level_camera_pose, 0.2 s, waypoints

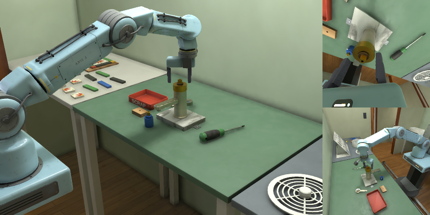R 82 507 1356, 0 100 0, 99 0 -11, 64. Base. Camera 680, -2 42 91, 100 4 0
R520627589500600500599500489064 B500500500

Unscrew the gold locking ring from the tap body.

R520631589500600501599500489064
